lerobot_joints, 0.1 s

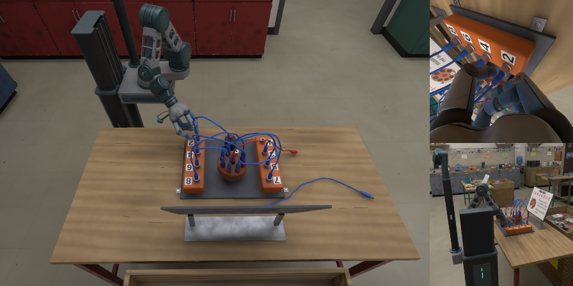R joints -6 120 23 136 -45 1 -159, 316 -372 118, 56 -49 -66, 60 79 -7, 25, tips 0 -27 158, -15 0 130, 0 18 157, 23 0 97. Torso joints 569. Base. Camera 419 -1125 990, 0 62 -78, 100 0 0
{"j1.pos": -6.4, "j2.pos": 120.0, "j3.pos": 23.5, "j4.pos": 136.2, "j5.pos": -45.5, "j6.pos": 1.2, "j7.pos": -159.1, "grip.pos": 16, "thumb_x.pos": 0.0, "thumb_y.pos": -26.6, "thumb_z.pos": 157.6, "index_x.pos": -14.7, "index_y.pos": 0.0, "index_z.pos": 130.4, "middle_x.pos": 0.0, "middle_y.pos": 17.8, "middle_z.pos": 157.3, "ring_x.pos": 22.5, "ring_y.pos": 0.0, "ring_z.pos": 97.0, "t1.pos": 569.2, "forward.pos": 0.0, "left.pos": 0.0, "turn_left.pos": 0.0}

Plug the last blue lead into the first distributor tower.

{"j1.pos": -5.3, "j2.pos": 115.8, "j3.pos": 17.4, "j4.pos": 133.7, "j5.pos": -39.0, "j6.pos": 5.8, "j7.pos": -143.7, "grip.pos": 16, "thumb_x.pos": 0.0, "thumb_y.pos": -26.6, "thumb_z.pos": 157.6, "index_x.pos": -17.2, "index_y.pos": 0.0, "index_z.pos": 127.1, "middle_x.pos": 0.0, "middle_y.pos": 18.0, "middle_z.pos": 157.3, "ring_x.pos": 23.5, "ring_y.pos": 0.0, "ring_z.pos": 99.4, "t1.pos": 569.5, "forward.pos": 0.1, "left.pos": 0.0, "turn_left.pos": 0.0}
